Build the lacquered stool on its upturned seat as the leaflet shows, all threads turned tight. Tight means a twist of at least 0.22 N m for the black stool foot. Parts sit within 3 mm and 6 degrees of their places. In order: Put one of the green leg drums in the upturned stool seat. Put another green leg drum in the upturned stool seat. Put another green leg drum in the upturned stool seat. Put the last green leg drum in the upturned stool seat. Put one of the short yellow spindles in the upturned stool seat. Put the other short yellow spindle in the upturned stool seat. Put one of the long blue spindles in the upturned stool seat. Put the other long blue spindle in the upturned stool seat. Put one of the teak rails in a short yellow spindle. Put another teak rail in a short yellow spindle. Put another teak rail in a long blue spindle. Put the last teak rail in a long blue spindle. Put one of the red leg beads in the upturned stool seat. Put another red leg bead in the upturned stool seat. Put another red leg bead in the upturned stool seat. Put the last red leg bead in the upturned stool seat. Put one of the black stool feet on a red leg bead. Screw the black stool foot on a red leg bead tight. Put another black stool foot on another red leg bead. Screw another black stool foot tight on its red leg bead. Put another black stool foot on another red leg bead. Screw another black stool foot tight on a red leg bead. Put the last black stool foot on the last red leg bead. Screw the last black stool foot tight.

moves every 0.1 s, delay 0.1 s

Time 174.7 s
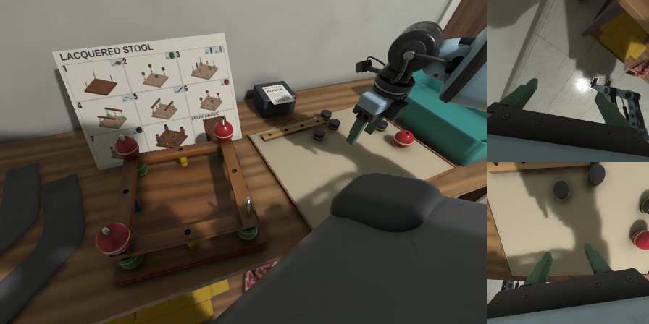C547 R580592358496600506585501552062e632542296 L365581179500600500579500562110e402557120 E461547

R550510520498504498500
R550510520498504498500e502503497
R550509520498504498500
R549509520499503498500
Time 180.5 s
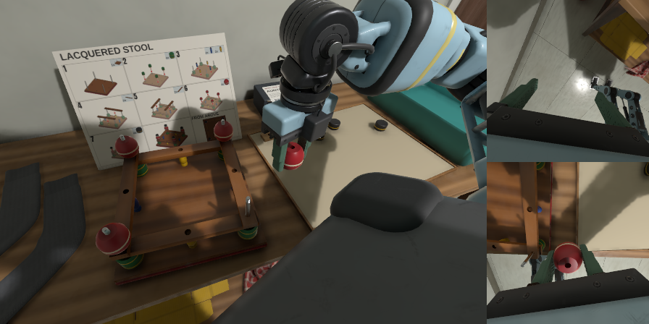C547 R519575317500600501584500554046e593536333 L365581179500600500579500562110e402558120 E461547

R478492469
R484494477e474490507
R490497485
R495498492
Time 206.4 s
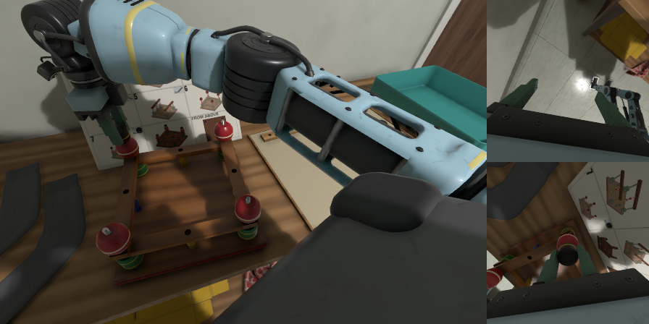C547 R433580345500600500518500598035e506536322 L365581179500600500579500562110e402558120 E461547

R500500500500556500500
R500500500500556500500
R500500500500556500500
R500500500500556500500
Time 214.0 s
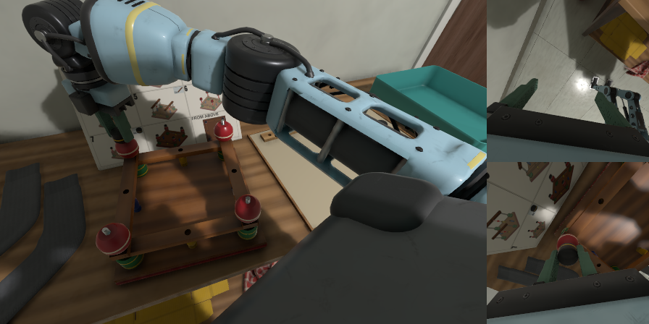C547 R433580345499600500590501457034e506536322 L365581179500600500579500562110e402558120 E461547

hold
R500499500500499499510
hold
R500499500500500500500
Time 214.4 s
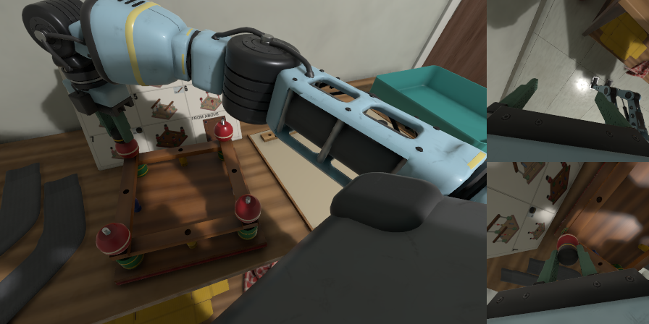C547 R433580345500600500590500455036e506536322 L365581179500600500579500562110e402558120 E461547

hold
R500501500500496500500
R500501500500477500500
R500500500500457500500
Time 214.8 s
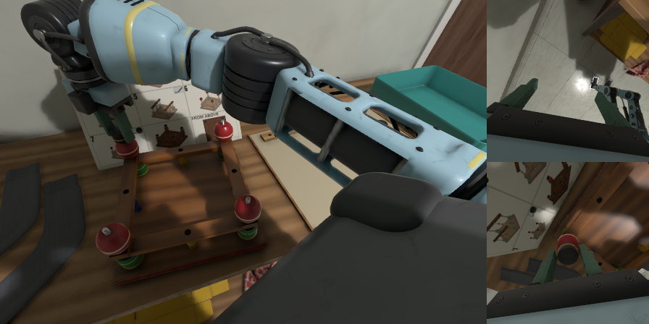C547 R433580345500600500592500462044e506536322 L365581179500600500579500562110e402558120 E461547

R500500500500447500500
R500500500500445500500
R500500500500444500500
R500500500500444500500
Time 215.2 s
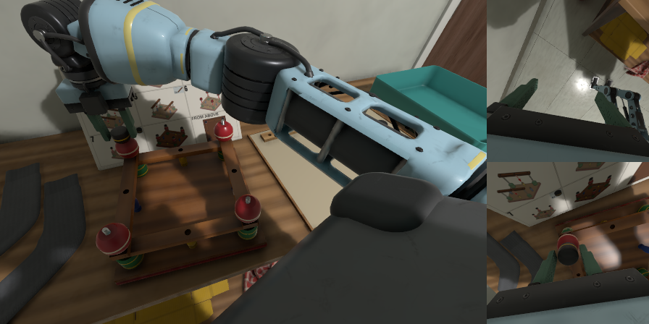C547 R433580345500600500593500538044e506536322 L365581179500600500579500562110e402558120 E461547

R500500500500444500500
R500500500500444500500
R500500500500445500500
R500500500500445500500
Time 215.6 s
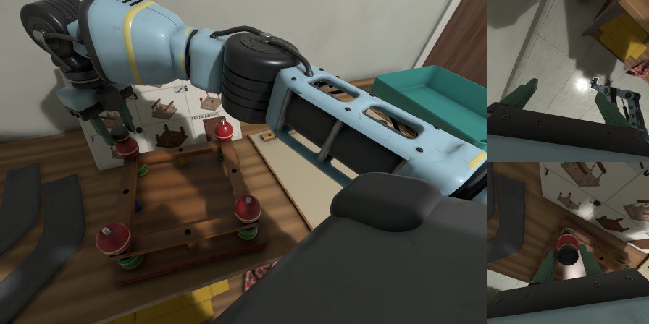C547 R433580345500600500534500594044e506536322 L365581179500600500579500562110e402558120 E461547

R500500500500444500500
R500500500500444500500
R500500500499444500500
R500500500499444500500
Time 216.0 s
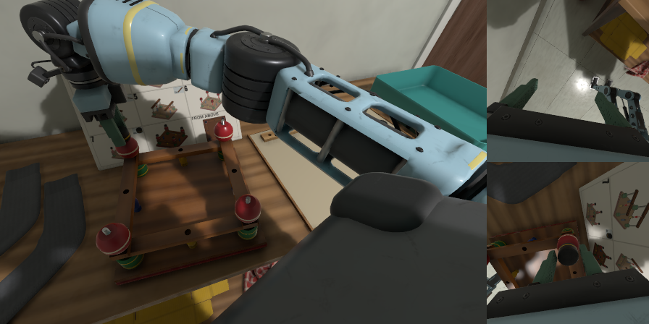C547 R433580345500600501463499593044e506535322 L365581179500600500579500562110e402558120 E461547

R500500500500444500500
R500500500500445500500
R500500500500444500500
R500500500500444500500
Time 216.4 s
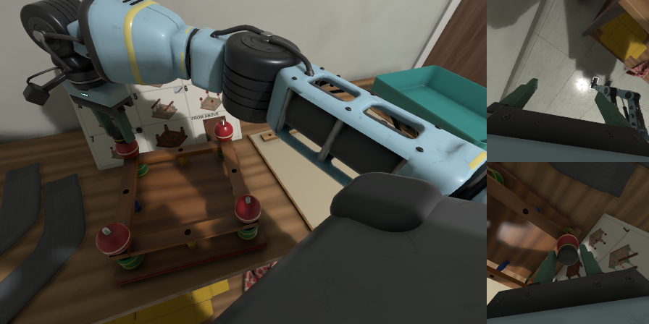C547 R433580345500600501406500535044e506535322 L365581179500600500579500562110e402558120 E461547

R500500500500445500500
R500500500500445500500
R500500500500445500500
R500500500500449500500
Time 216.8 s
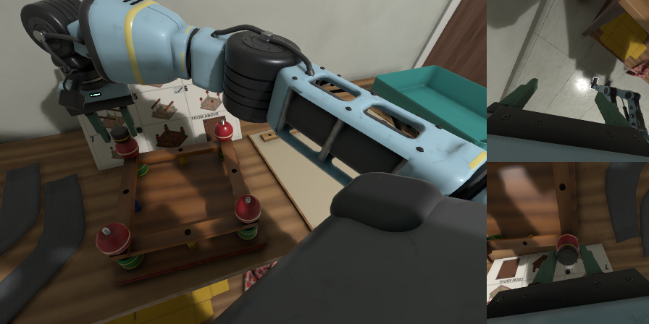C547 R433580345499600501416500445044e506535322 L365581179500600500579500562110e402558120 E461547

R500500500500468500500
R500500500500488500500
hold
R500500500500500499460
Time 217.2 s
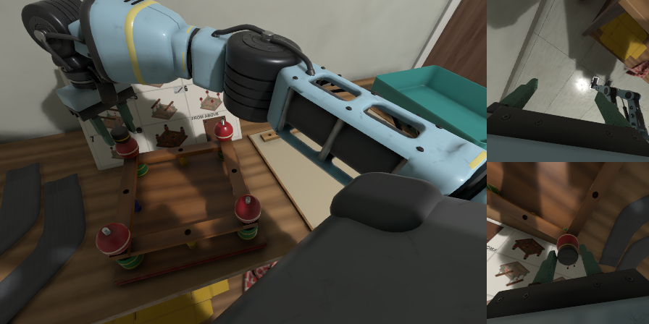C547 R433580345499600501444500417044e506535322 L365581179500600500579500562110e402558120 E461547

R500500500500500499460
R500500500500500500464
hold
R500500500500504500500
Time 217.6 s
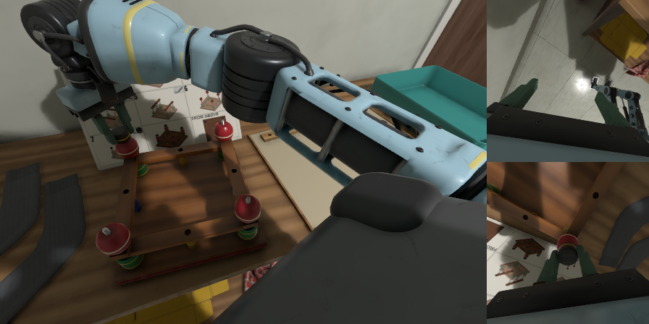C547 R433580345500600500444500417034e506535322 L365581179500600500579500562110e402558120 E461547

R500500500500523500500
R500500500500544500500
R500500500500554500500
R500500500500556500500
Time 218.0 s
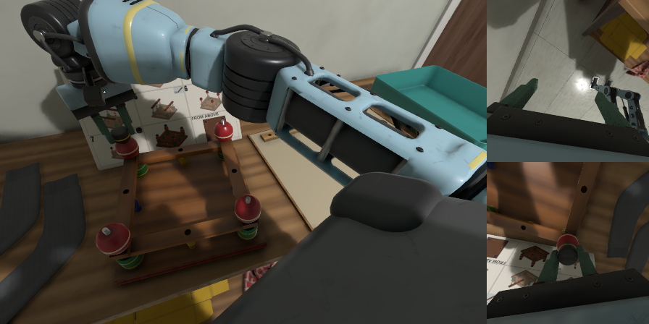C547 R433580345500600500414500449034e506535322 L365581179500600500579500562110e402558120 E461547

R500500500500556500500
R500499500500556500500
R500499500500555500500
R500499500500556500500
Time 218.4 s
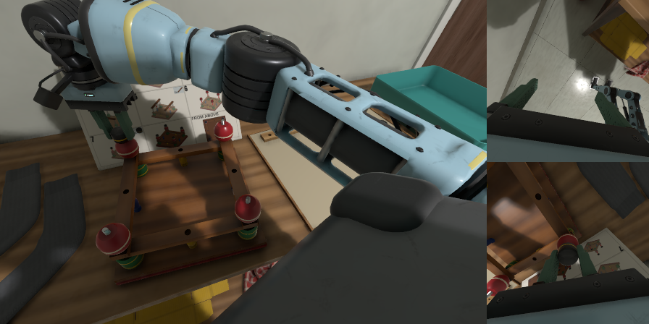C547 R433580345500600500404500529034e506535322 L365581179500600500579500562110e402558120 E461547

R500499500500556500500
R500499500500556500500
R500499500500555500500
R500499500500556500500
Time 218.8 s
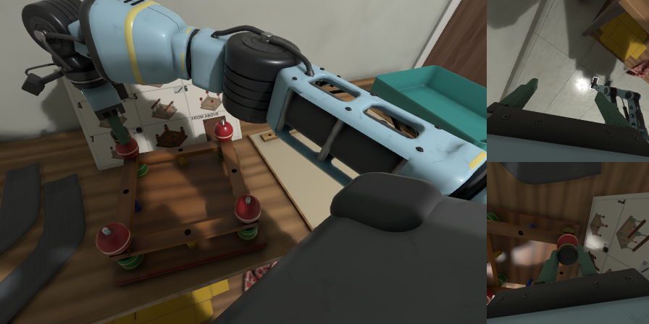C547 R433580345499600500458500591034e506536322 L365581179500600500579500562110e402558120 E461547

R500499500500556500500
R500499500500556500500
R500499500500556499500
R500499500500555499500
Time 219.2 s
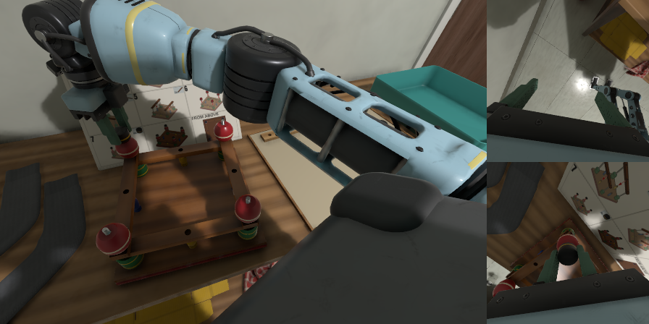C547 R433580345499600500529500596034e506536322 L365581179500600500579500562110e402558120 E461547

R500499500500555500500
R500499500501556500500
R500499500501557500500
R500499500500556500500
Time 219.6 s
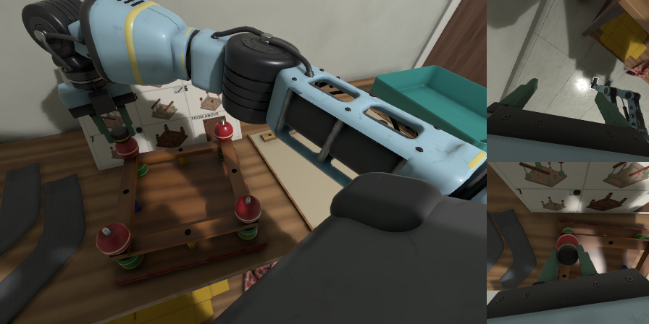C547 R433580345500600500590500543034e506536322 L365581179500600500579500562110e402558119 E461547

R500499500500555500500
R500499500500551500500
R500499500500532499500
hold
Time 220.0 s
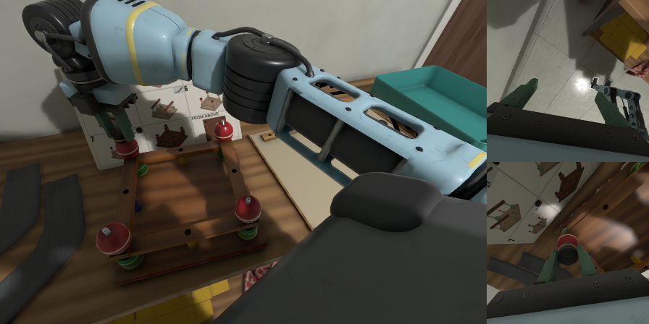C547 R433580345499600500594501465034e506536322 L365581179500600500579500562110e402558120 E461547

R500499500500502500500
hold
hold
R500499500500500500510
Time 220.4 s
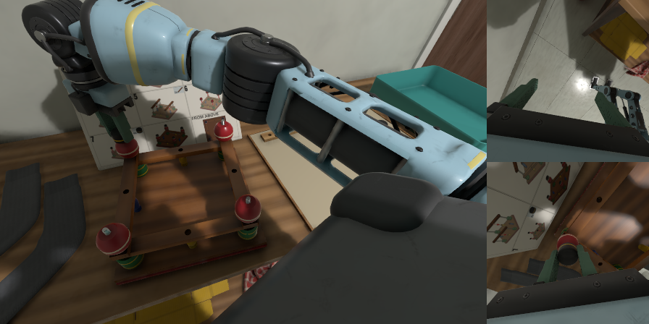C547 R433580345499600500589501455034e506536322 L365581179500600500579500562110e402558120 E461547

hold
hold
hold
R500500500500496500500
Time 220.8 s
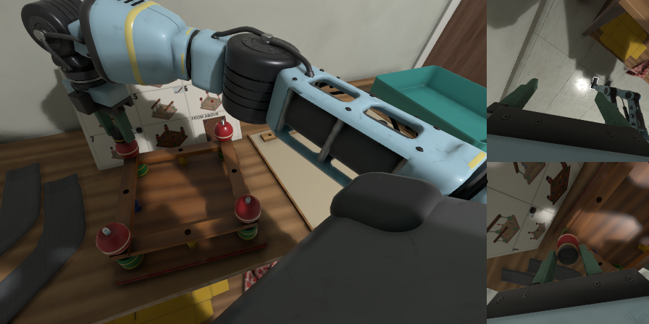C547 R433580345499600500589501455044e506536322 L365581179500600500579500562110e402558120 E461547

R500500500500477500500
R500500500500456500500
R500500500500446500500
R500500500500445500500
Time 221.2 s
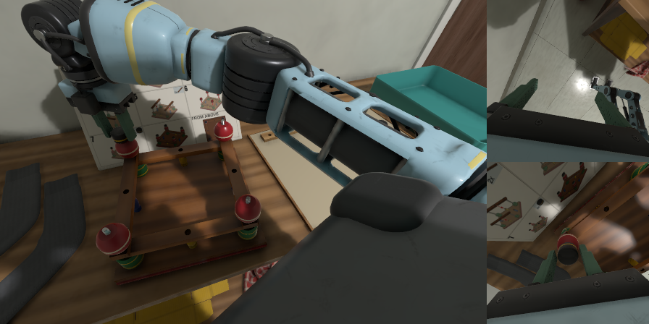C547 R433580345499600500599501487044e506536322 L365581179500600500579500562110e402558120 E461547

R500500500500445500500
R500500500500444500500
R500500500500444500500
R500500500500444500500
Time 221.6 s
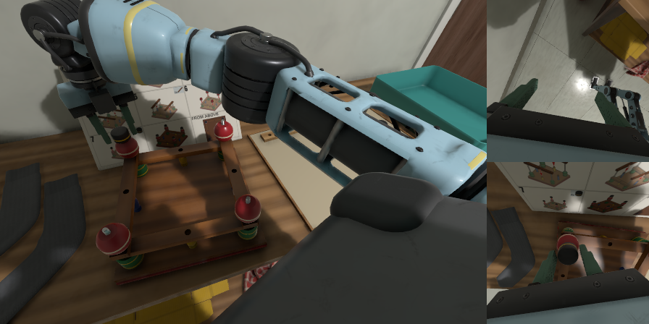C547 R433580345500600500576500565044e506536322 L365581179500600500579500562110e402558120 E461547

R500500500500444500500
R500500500500445500500
R500500500500445500500
R500500500500445500500
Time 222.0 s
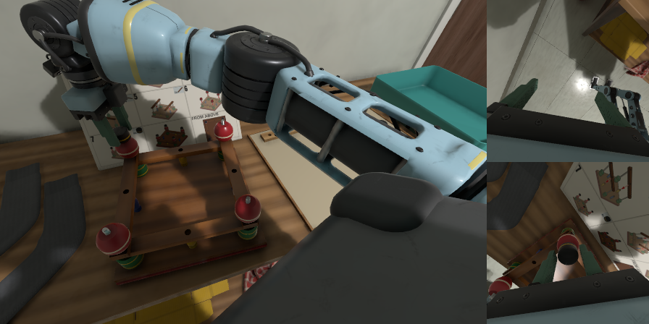C547 R433580345500600501503499600044e506535322 L365581179500600500579500562110e402558120 E461547

R500500500500444500500
R500500500499444500500
R500500500499445500500
R500500500500444500500
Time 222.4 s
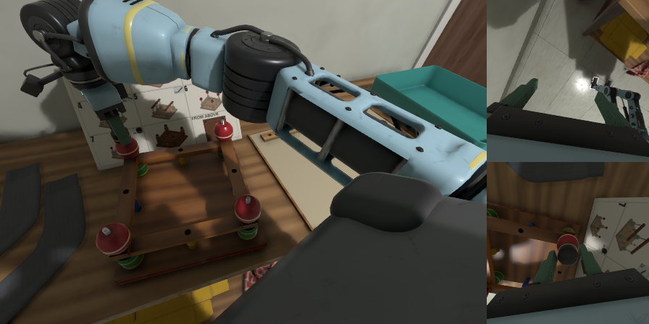C547 R433580345500600500421500562044e506535322 L365581179500600500579500562110e402558120 E461547

R500500500500444500500
R500500500500445500500
R500500500500445500500
R500500500500444500500
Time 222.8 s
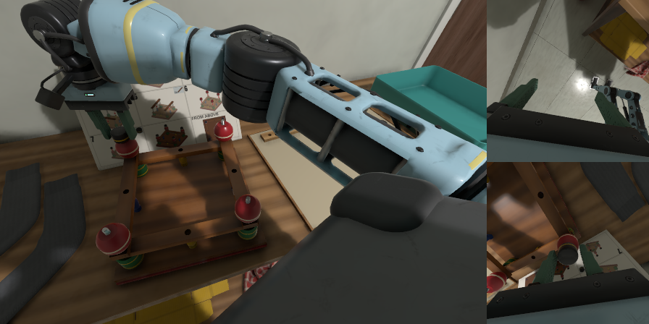C547 R433580345500600500400500494044e506535322 L365581179500600500579500562110e402558120 E461547

R500500500500445500500
R500500500500450500500
R500500500500468500500
hold
